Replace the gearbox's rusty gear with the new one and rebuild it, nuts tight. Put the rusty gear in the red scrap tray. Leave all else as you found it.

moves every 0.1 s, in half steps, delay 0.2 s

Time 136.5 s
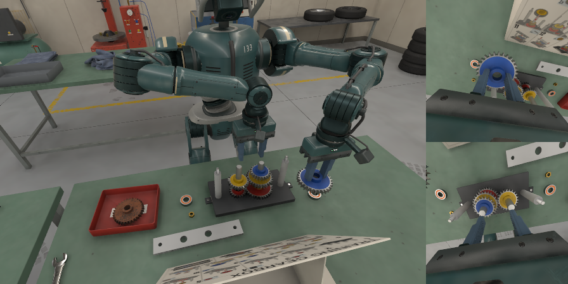C538 R523615375500600500402500478055e451546375 L565613354500600500402500478034e611559413

R395502485e398500525 L398486543502500500500e459486474
R395504485 L398492543e453488473
R397512485 L398494543e447492472
R399526486 L398498543e442494473
R408542488 L405502539e440496474
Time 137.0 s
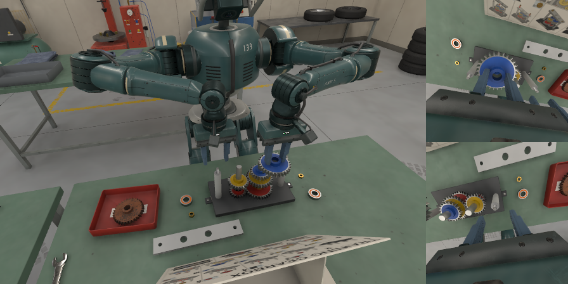C538 R495615371500600500402500478055e424546381 L539609365500600500402500478034e602555407

R418560490 L417512535e447500480
R434578492 L441520526e460508485
R452592494 L470526514e477514491
R472594496 L493520503e495510497
R486590499 Le502502500
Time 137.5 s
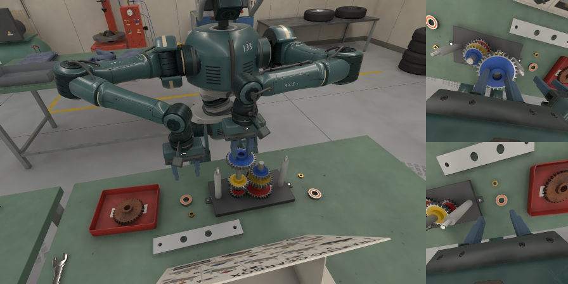C538 R474630368500600500402500478055e405554390 L518612373500600500402500479034e587556401

R496572499
R500550500
R500526500 L500496500
hold
hold
